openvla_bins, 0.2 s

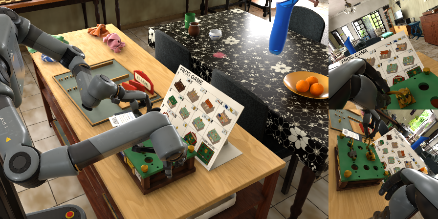R 23 184 1021, 0 81 58, 27 -56 78, 33, tips 16 22 123, 26 71 124, 6 71 124, -13 40 67. L -72 24 1279, 34 81 48, -79 52 -33, 3, tips 16 -35 124, 24 -54 125, 6 -56 124, -13 -42 60. Base. Camera 983, -1 -82 -58

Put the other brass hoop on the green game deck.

128 128 128 128 128 128 88 128 128 128 128 128 128 128 128 128 128 128 128 131 151 97 129 130 128 0 128 128 128 128 128 128 128 128 128 128 128 128 128 128 128
